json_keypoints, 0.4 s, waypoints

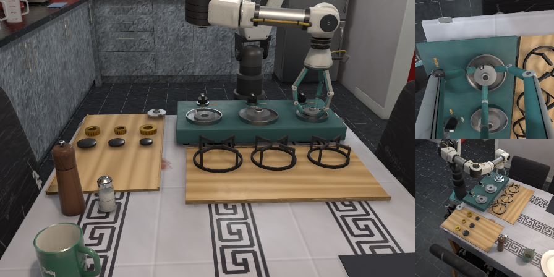R 522 -10 83, 0 0 -100, 66 -75 0, 51, tips 0 -30 199, 28 17 199, -28 16 199. Base. Camera 1538 -694 549, -86 28 -44, 30 95 1
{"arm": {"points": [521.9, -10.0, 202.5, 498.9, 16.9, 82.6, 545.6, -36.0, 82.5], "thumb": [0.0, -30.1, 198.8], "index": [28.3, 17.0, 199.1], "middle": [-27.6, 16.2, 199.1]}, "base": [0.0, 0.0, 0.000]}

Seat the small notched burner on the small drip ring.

{"arm": {"points": [522.1, -10.5, 196.0, 504.1, 11.0, 76.0, 541.2, -31.0, 76.0], "thumb": [0.0, -24.1, 197.3], "index": [18.7, 11.5, 196.5], "middle": [-18.7, 11.7, 196.6]}, "base": [0.1, -0.1, 0.000]}
